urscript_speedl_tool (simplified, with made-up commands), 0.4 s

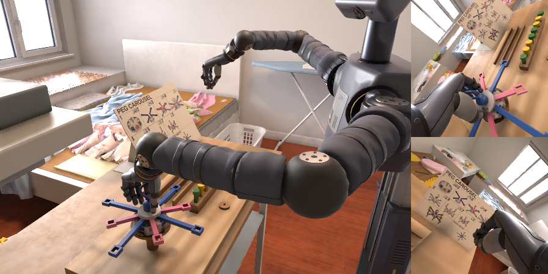R 14 338 1240, -13 99 4, -93 -14 34, 0, tips 14 39 123, 21 48 125, 4 50 125, -12 51 122, -28 53 109. L -143 480 659, 0 100 -1, 51 -1 -86, 34, tips 15 -23 124, 21 -72 126, 4 -71 126, -13 -70 122, -27 -72 109. Base. Camera 1486, 0 41 91, 100 0 0

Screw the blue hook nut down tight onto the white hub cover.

right: speedl(in_tool([0.000, 0.000, 0.000, 0.00, 0.00, 0.00]), a=5)
right: rq_move(255)
right: set_thumb([0.000, 0.000, 0.000])
right: set_index([0.000, 0.000, 0.000])
right: set_middle([0.000, 0.000, 0.000])
right: set_ring([0.000, 0.000, 0.000])
right: set_little([0.000, 0.000, 0.000])
left: speedl(in_tool([0.001, -0.001, 0.001, 0.00, 0.01, -1.34]), a=5)
left: rq_move(163)
left: set_thumb([0.000, 0.000, 0.000])
left: set_index([-0.002, 0.002, 0.000])
left: set_middle([0.000, 0.000, 0.000])
left: set_ring([0.000, 0.000, 0.000])
left: set_little([0.000, 0.000, 0.000])
set_base([0.000, 0.000, 0.000])
